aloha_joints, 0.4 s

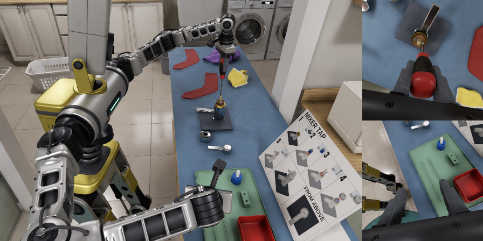R joints 102 66 -99 96 -45 70 -67, 448 -210 274, 0 71 -71, 100 0 1, 55. L joints 98 69 -76 73 87 -111 -148, 444 494 303, 1 -1 -100, -47 88 -1, 29. Torso joints 454. Base. Camera 456 -671 882, -14 77 -62, 98 18 0
[1.704, 1.204, -1.325, 1.273, 1.518, -1.933, -2.590, 0.26, 1.778, 1.143, -1.727, 1.676, -0.778, 1.224, -1.170, 0.50, 0.454, 0.000, 0.000, 0.000]

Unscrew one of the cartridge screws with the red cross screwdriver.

[1.674, 1.211, -1.326, 1.291, 1.518, -1.912, -2.774, 0.17, 1.779, 1.144, -1.727, 1.677, -0.779, 1.224, -1.169, 0.50, 0.454, 0.000, 0.000, 0.000]
